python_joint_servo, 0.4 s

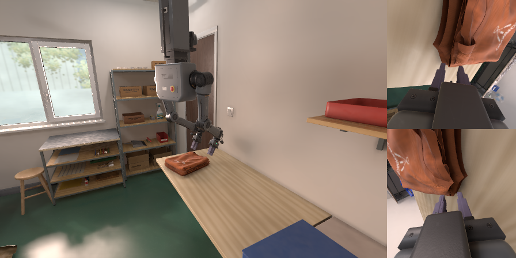R joints 4 -9 -3 61 -25 -102 -57, 277 -107 890, -58 0 -81, 81 0 -58, 30. L joints 3 -9 -6 62 -15 -102 -65, 275 108 889, -58 0 -81, -81 0 58, 31. Torso joints 716. Base. Camera -966 -1142 1587, 68 68 -27, 70 -71 -2
right.servo_j([0.071, -0.163, -0.060, 1.059, -0.429, -1.784, -1.001])
right.gripper.move(0.030)
left.servo_j([0.053, -0.157, -0.102, 1.084, -0.262, -1.781, -1.135])
left.gripper.move(0.031)
torso.move(0.716)
base.move(0.000, 0.000, 0.000)

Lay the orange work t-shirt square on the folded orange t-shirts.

right.servo_j([-0.065, -0.143, -0.114, 1.356, -0.468, -1.772, -0.955])
left.servo_j([-0.082, -0.126, -0.162, 1.380, -0.288, -1.765, -1.092])
